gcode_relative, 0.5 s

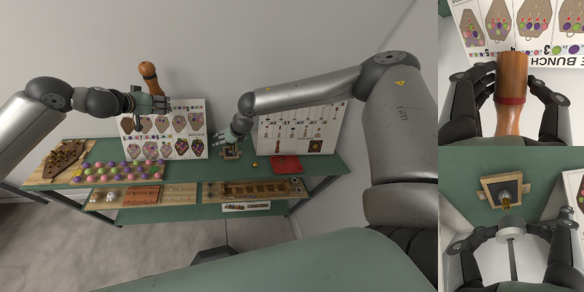R 608 -170 96, 45 1 -89, 15 98 9, 39, tips 0 -27 129, 23 87 141, 0 29 130, -23 79 145. L 684 123 302, 75 -40 -53, 47 88 0, 52, tips 0 36 145, 23 -32 147, 0 -34 146, -23 -30 147. Base. Camera 133 -15 634, 64 -13 -76, -19 -98 0

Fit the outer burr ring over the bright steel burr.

T1 G91 G1 X0.2 Y-0.4 Z-65.8 A0.0 B0.0 C0.0 S24.6
T1 M100 (thumb) 0.0 -4.7 1.9
T1 M100 (middle) 0.0 7.7 2.2
T2 G91 G1 X0.0 Y0.0 Z0.0 A0.0 B0.0 C0.0 S36.4
